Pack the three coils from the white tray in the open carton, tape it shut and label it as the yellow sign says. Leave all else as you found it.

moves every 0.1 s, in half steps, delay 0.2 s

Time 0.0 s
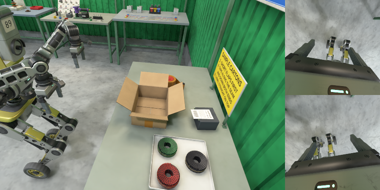C540 R398643392500600500495500400110e344598346 L400640493500600500495500400110e362598553

hold
R500496500 L500496500
R500484500e500484500 L500484500e500484500
R500466500e500466500 L500466500e500466500
R500452500e500454500 L500454500e500456500
R500446500e498452502 L500446500e500454498
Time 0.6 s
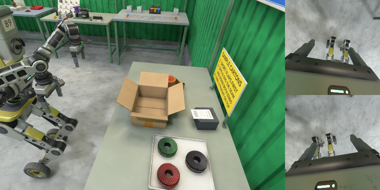C540 R398641392500600500495500400110e344597346 L400637493500600500495500400110e362597553

R500452500e500456502 L500452500e500456498
R500458500e500458500 L500458500e500458500
R500458500e500458500 L500458500e500458500
R500458500e500458500 L500458500e500458500
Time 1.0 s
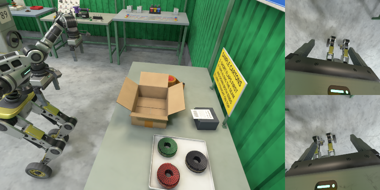C540 R398629392500600500495500400110e344585346 L400625493500600500495500400110e362585553

R500460500e500460500 L500460500e500458500
R500470500e502462498 L500470500e500462502
R500484500e502474496 L500484500e500474504
hold
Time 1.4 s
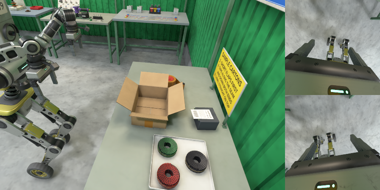C540 R398620392500600500495500400110e344576346 L400617493500600500495500400110e362576553

hold
R500500500
hold
hold
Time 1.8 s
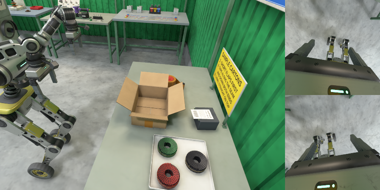C540 R398620392500600500495500400110e344575346 L400617493500600500495500400110e362575553

B500500493
B500500478
B500500460
B500500447
R498500498 L500500498 B500500443
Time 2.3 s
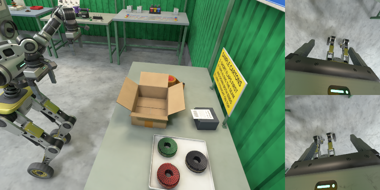C540 R396620388500600500490500400110e337575344 L402617489500600500491500400110e368574550

R498500498 L500500498 B500500448
B500500462
B500500482
R502500502 B504500496
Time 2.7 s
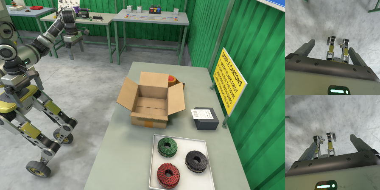C540 R384620375500600500475500403110e320575340 L406617473500600500475500403110e381574539

R502498504 L500500504 B512500502
R504500502 B522500501
B532500500
B541500500
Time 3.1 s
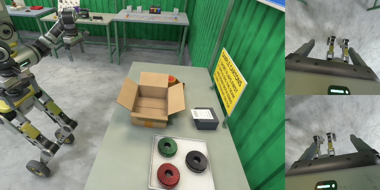C540 R384620373500600500473500404110e321575340 L408616471500600500473500404110e384574538

B549500500
B556500500
B561500500
B565500500
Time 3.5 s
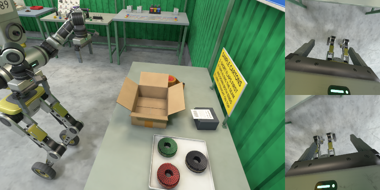C540 R401620369500600500473500404110e338575335 L424616467500600500473500404110e400575534

B568500500
B569500501
B568500501
B566500500
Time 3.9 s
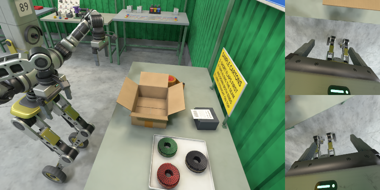C540 R427620362500600500473500404110e364575328 L451617460500600500473500404110e427575527

B563500500
B559500500
B553500500
B545500500
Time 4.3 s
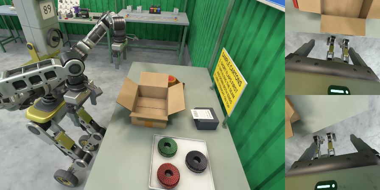C540 R456620354500600500473500404110e392575320 L479617452500600500474500404110e454575519

B537500500
B528500500
B518500500
B508500501
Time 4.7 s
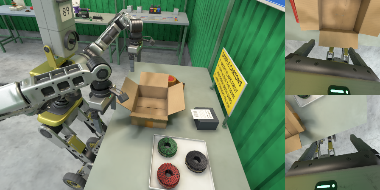C540 R477620348500600500473500404110e415575314 L500617446500600500474500404110e477575513

B502500509
B499500524
B499500540
L500500502 B500500547
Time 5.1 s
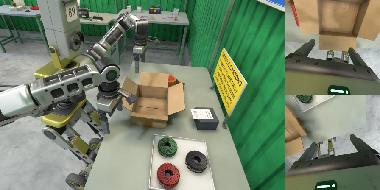C540 R481620349500600500475500403110e420575314 L502617447500600500475500403110e476574515

B501500541
B501500525
hold
hold
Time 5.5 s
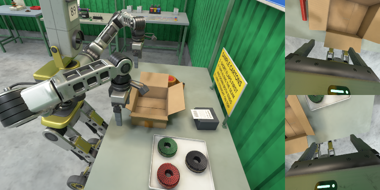C540 R489620358500600500486500401110e431574316 L499617459500600500486500401110e467575522

hold
L502500500
hold
hold
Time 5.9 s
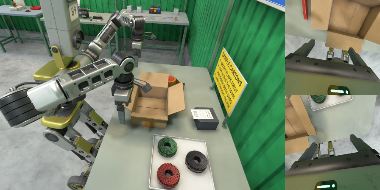C540 R491620359500600500488500401110e433575317 L499617460500600500488500401110e465575522

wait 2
L499502494496500500500
L497502486492498503500
L491504477487498505500
L488504467481496506500
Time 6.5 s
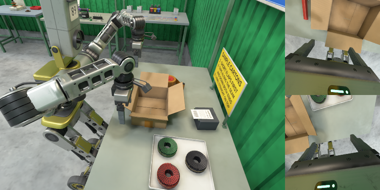C540 R491620359500600500488500401110e433575317 L499617459500600499488499401110e466575522

L485504457473494509500
L484502447467492514500e505512508
L481496440464490516500e505514508
L479490434460488518500e507518511
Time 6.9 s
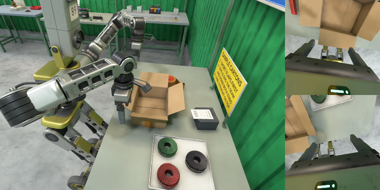C540 R491620359500600500488500401110e433575317 L497617452495599485491484402110e467577524

L476480430454484523500e507524513
L478468426449480528500e506526515
L480456426447478532500e506528517
L486442429446474538500e508530517
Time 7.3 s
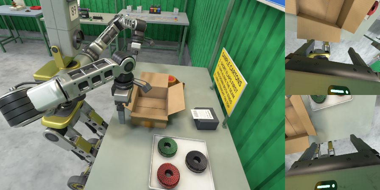C540 R491620359500600500488500401110e433575317 L492614436484586451507452413110e468582526

L495430436442468544500e506534519
L506418445441464549500e502536522
L520410458441462553500e502536520
L537406472442460561500e502538520
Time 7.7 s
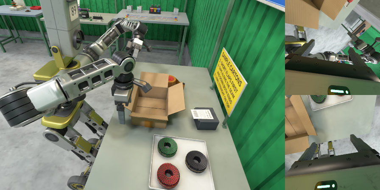C540 R491620359500600500488500401110e433574317 L490604423477558421536430438110e470587529

L557408490445456566500
L574414510445454572500
L590424529446454578500
L602438547447454584500
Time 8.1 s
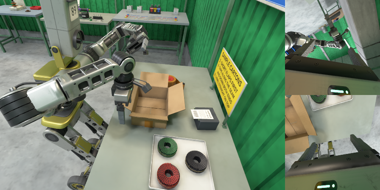C540 R491620359500600500488500401110e433575317 L499582417494506400583444491110e469596534

L610456565447454590500
L611476580446456594500
L606498591444458599500
L599520600443460603500e484532520
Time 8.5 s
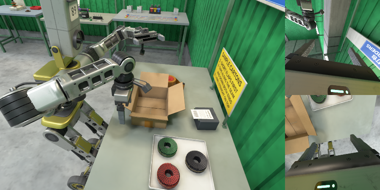C540 R491620359500600500488500401110e433575317 L521570428535476409594510533110e467603539

L584540604441464603500e482532520
L566562604441466603500e480528518
L543574600441466601500e474522521
L522584592442466599500e478520516
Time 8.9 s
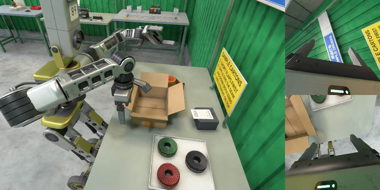C540 R491620359500600500488500401110e433575317 L541576450574485435546583532110e463610543

L501590582444466595500e477516515
L479594571450466592500e476516517
L460592561455466587500e475510515
L447588552460468581500e479510510
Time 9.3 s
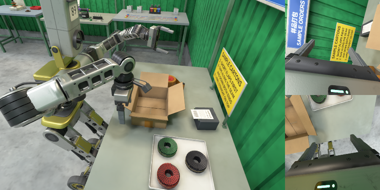C540 R491620359500600500488500401110e433575317 L544594469587521455473596493110e457614547

L436580545468470576500e477512513
L428570538474472571500e479508510
L425558532479474565500e481502508
L425550528484476558500e483504508
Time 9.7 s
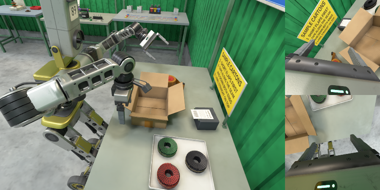C540 R491620359500600500488500401110e433575317 L532612480572558463431559459110e452616550

L426542526489478551500e485504506
L432532523493482545500e487504505
L440522519494486539500
L447518516497488532500
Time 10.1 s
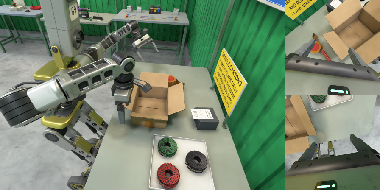C540 R491620359500600500488500401110e433575317 L515622486550580466423523440110e448617551

L455514513499490526500
L465510510500492520500
L477506509500494514500
L488502505
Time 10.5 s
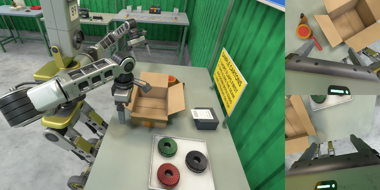C540 R491620359500600500488500401110e433575317 L504626489534588467426504433110e445617552

L496500500500500502500
hold
hold
hold
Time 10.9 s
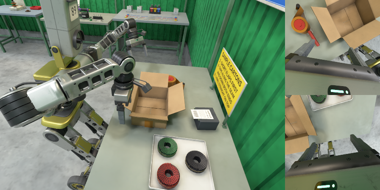C540 R491620359500600500488500401110e433575317 L502626490530590468427500432110e445617552

hold
R500500500500502500500
R500500500502504500500
R500498500504510498500
R498496500506514497500e488496497
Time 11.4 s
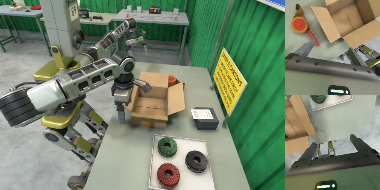C540 R491620359500600501486501401110e433575317 L502626490530590468427500432110e445617552

R498496502510520497500
R500496502512524497500e481496496
R500494502514530497500
R498490504516534496500e474494497
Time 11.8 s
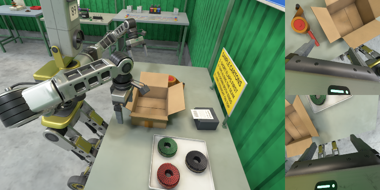C540 R490619360503600507473507404110e430574316 L502626490530590468427500432110e445616552

R498490504520538496500e469494495
R500488504522544498500e467496493
R502486504526548497500e465500492
R502482504530552499500e461502492
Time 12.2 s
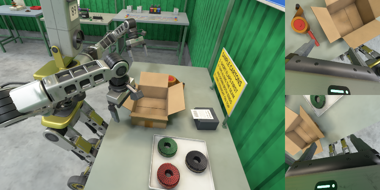C540 R490617360508598517451519415110e425573315 L502626490530590468427500432110e445617552

R504478504534556500500e459504490
R506474503538558502500e459506490
R508472503543562503500e457508489
R510466503547564505500e455512489
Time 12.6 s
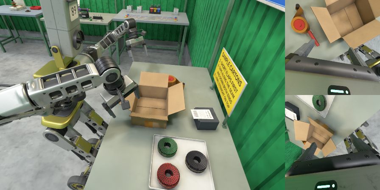C540 R491612361520591537420537453110e415574313 L502626490530590468427500432110e445617552

R510462499553566508500e453516489
R513456495562566511500e452520487
R515450492566566515500e454524487
R515448488572566518500e454528487
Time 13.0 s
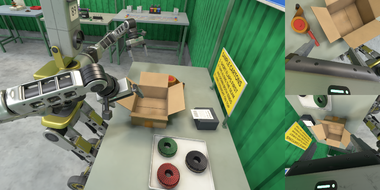C540 R494604361538574556408538513110e405577310 L502626490530590468427500432110e445617552

R516444482579564520500e454532487
R517440472585560523500e458534486
R516440466591554526500
R516442460598550530500
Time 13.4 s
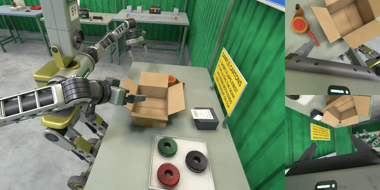C540 R497592357559544567425500566110e395584307 L502626490530590468427500432110e445616552

R515444454604546531500
R516448446608540533500e474548487
R516454440612532534500e482550486
R515464438617524536500e488552485
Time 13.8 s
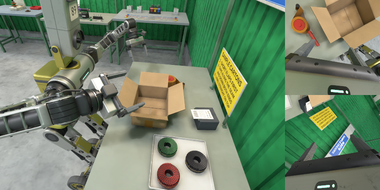C540 R500580347577508564457433561110e389593305 L502626490530590468427500432110e445617552

R517476436619518535500e493550487
R519486436620514535500e499548488
R521498437621508537500e501548488
R524510445621502537500e511542489
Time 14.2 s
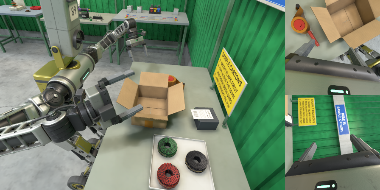C540 R504574333587481546485402487110e387603302 L502626490530590468427500432110e445617552

R527522451620500535500
R530534461620498535500
R531544470619496535500
R536552476617496536500
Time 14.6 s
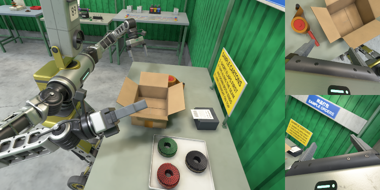C540 R510578323594474523507450414110e390612299 L502626490530590468427500432110e445617552

R538558482613500536500
R538560484605506539500
R534554482589514539500
R528546479565520539500
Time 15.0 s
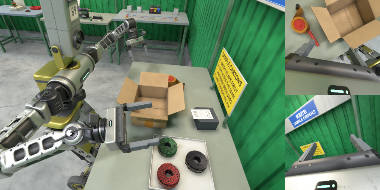C540 R518590318599489506510533406110e397618297 L502626490530590468427500432110e445617552

R520536480542520538500
R512530485524516540500
R507526491510512541500e546490499 Le500500498
R500526498501506542500
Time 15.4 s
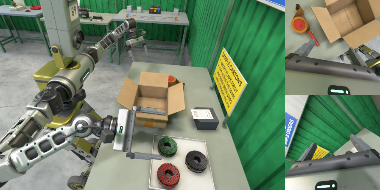C540 R522598315599514494487563423110e404618297 L502626490530590468427500432110e445617552

R496526504492500541500
R493532511489494543500
R494532517485488544500e545482507
R492536521483482544500e545482507
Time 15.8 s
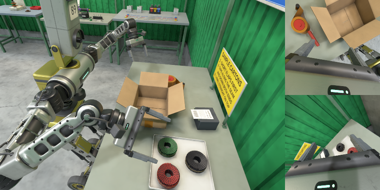C540 R522605315588547491465552422110e416615297 L502626490530590468427500432110e445617552

R493540525481478544500e547486509
R493548529481472544500e556494512
R495548531480470542500e556498514
R495548531482468540500e552502515
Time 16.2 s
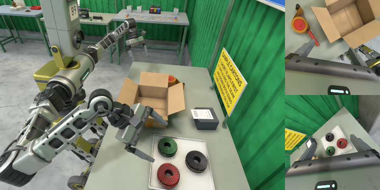C540 R520613321569572496465528411110e427612299 L502626490530590468427500432110e446617552

R495546529484468536500e546500515
R495544525485470532500e542502516
R494538523487472528500e540504516
R494534523491474525500e536508514
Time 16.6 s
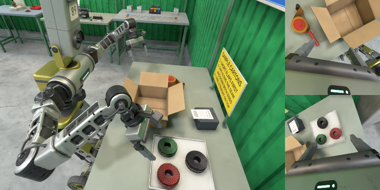C540 R519623327548588500483509402110e437613302 L502626490530590468427500432110e446618552

R496530519492478521500e530508513
R496524515494482517500e528506513
R495518513496486515500
R497512510497488510500
